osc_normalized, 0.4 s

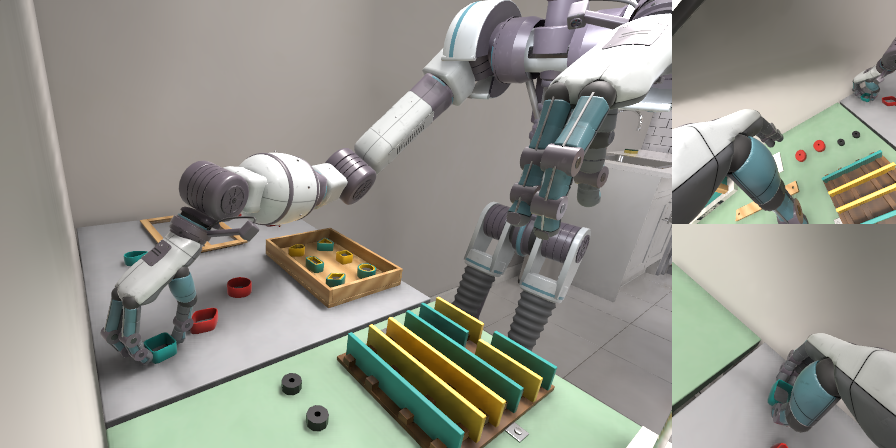R 882 -128 27, 0 -1 -100, 99 14 0, 35, tips 21 30 153, 34 84 155, 9 86 154. L 598 280 332, 0 0 -100, -100 0 0, 119, tips 22 14 152, 30 -130 154, 6 -130 154. Base. Camera 991 404 416, -61 -72 -34, -78 63 7

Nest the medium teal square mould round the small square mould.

[-0.237, -0.048, 0.323, 0.004, 0.001, 0.263, 0.66, 0.000, 0.000, 0.000, 0.000, 0.000, 0.000, 0.000, 0.000, 0.000, 0.000, 0.000, 0.000, 0.000, 0.000, 0.000, -1.00, 0.000, 0.000, 0.000, 0.000, 0.000, 0.000, 0.000, 0.000, 0.000, 0.000, 0.000, 0.000]
